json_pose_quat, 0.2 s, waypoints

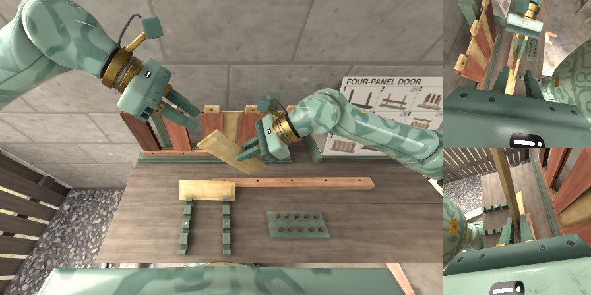R 393 -54 260, 0 70 -71, 100 0 0, 13. L 395 63 390, 1 -70 -71, -100 0 -1, 33. Base. Head 0 51. Camera 143 0 603, 62 0 -78, 0 -100 0
{"right": {"position": [0.393, -0.054, 0.260], "rotation": [0.269, -0.655, -0.652, -0.270], "gripper": 0.013}, "left": {"position": [0.395, 0.063, 0.390], "rotation": [0.267, 0.654, -0.654, 0.272], "gripper": 0.033}, "base": [0.000, 0.000, 0.000], "head": [-0.001, 0.898]}

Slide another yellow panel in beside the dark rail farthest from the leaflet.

{"right": {"position": [0.393, -0.053, 0.260], "gripper": 0.000}, "left": {"position": [0.394, 0.053, 0.381]}, "head": [-0.004, 0.896]}
